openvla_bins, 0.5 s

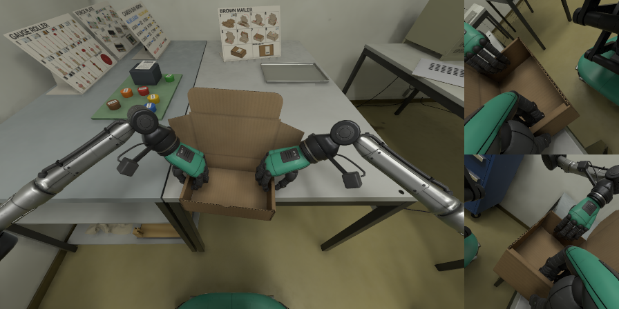R 108 89 477, -10 66 74, -99 -5 -10, 16, tips 15 29 124, 21 59 126, 4 61 125, -13 61 122, -27 63 110. L -122 86 493, -19 62 76, -97 -25 -4, 4, tips 16 -39 122, 21 -58 124, 4 -58 122, -12 -58 120, -28 -61 109. Base. Head 0 34. Camera 1187, 0 -66 -75

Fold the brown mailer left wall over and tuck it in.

128 98 134 128 124 124 11 128 132 128 128 128 128 128 123 128 128 122 128 128 123 128 128 103 130 128 125 125 0 129 126 127 128 131 127 129 130 127 128 128 128 128 130 128 128 128 128 128 128
